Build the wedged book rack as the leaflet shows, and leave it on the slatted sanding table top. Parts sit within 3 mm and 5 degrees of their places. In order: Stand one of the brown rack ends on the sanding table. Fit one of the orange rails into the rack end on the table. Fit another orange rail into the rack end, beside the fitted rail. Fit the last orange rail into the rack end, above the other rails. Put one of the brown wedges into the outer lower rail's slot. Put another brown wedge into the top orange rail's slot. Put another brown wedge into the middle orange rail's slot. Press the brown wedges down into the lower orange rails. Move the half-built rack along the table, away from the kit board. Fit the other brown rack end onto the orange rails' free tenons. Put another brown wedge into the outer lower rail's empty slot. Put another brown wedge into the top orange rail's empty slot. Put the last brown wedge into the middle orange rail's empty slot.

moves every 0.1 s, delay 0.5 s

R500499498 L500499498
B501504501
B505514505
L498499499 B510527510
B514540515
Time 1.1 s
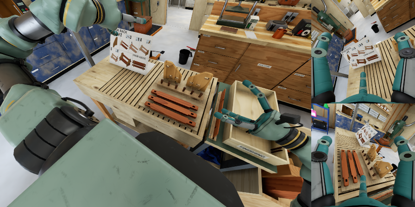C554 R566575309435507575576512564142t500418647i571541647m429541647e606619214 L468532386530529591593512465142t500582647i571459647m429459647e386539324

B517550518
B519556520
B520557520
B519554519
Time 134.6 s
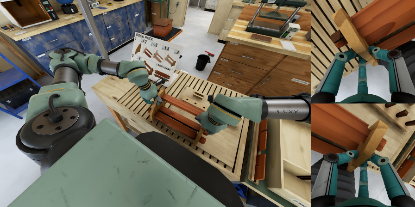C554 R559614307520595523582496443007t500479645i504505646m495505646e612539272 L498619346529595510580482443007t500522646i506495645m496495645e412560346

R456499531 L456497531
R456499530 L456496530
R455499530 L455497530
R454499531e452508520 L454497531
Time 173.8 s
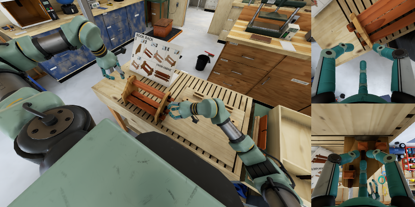C554 R522631338440570539423464447019t500482646i515509646m485509646e595608258 L447594373515596522583500445050t500533647i529484647m472484647e381546318

hold
hold
hold
hold
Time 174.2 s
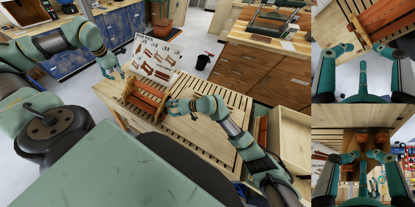C554 R521626339440570539423464447019t500482646i515509646m485509646e595606261 L447594373515596522583500445050t500533647i529484647m472484647e382546318

R505492495t500495500i504503500m496502500
R511484490t500487500i512507500m489506500
R520474485t500486500i513507500m487507500
R526468481
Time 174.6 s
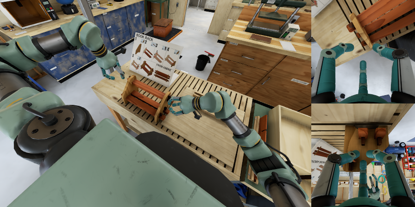C554 R522621338440570540423464447019t500482646i515509646m485509646e597603262 L447594373515596522583500445050t500533647i529484647m472484647e381546318

R529465480i505503500
R528465480
R524470483
R518476486
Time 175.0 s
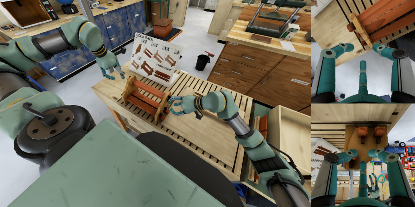C554 R524618337440570539423464447035t500474647i522513646m479512646e599602261 L447594373515596522583500445050t500533647i529484647m472484647e382545318

R511485490
hold
R502496497
hold
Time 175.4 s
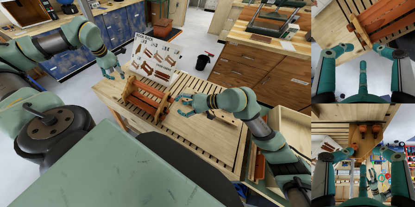C554 R533608331440570540423464447050t500467646i529516647m471516646e607597258 L447594373515596522583500445050t500533647i529484647m472484647e381546318

hold
hold
hold
hold
